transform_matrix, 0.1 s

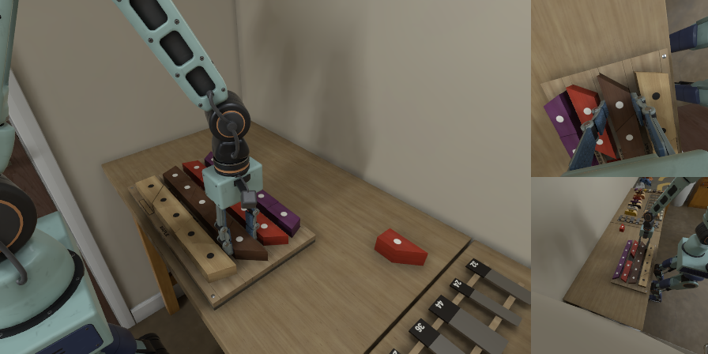R 374 -26 56, 0 1 -100, -100 0 0, 49. Base. Camera 137 -432 537, 50 65 -57, 78 -62 -3
matrix: 0.003 -1.000 0.005 0.374 -1.000 -0.003 0.010 -0.026 -0.010 -0.005 -1.000 0.056; gripper: 0.049
base: 0.000 0.000 0.000

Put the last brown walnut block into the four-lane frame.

matrix: 0.003 -1.000 0.004 0.374 -1.000 -0.003 0.009 -0.026 -0.009 -0.004 -1.000 0.055; gripper: 0.064
